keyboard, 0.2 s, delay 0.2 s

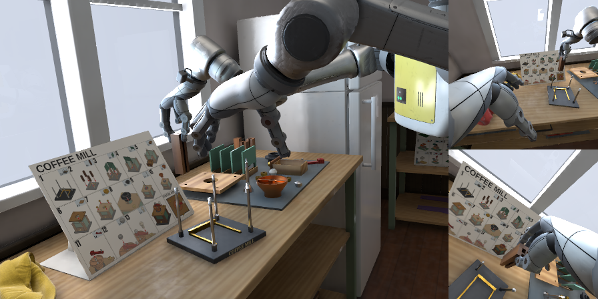R -141 195 1046, 1 100 1, -81 0 59, 21, tips 15 31 134, 26 67 135, 6 69 135, -11 46 60. L 22 131 602, 8 86 51, 94 10 -32, 104, tips 9 10 133, 25 -112 135, 6 -113 135, -11 -113 131. Base. Camera 473, -2 23 97, 100 8 0

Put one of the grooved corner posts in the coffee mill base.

R> a3 f11 s14 e2 x15 L> s1
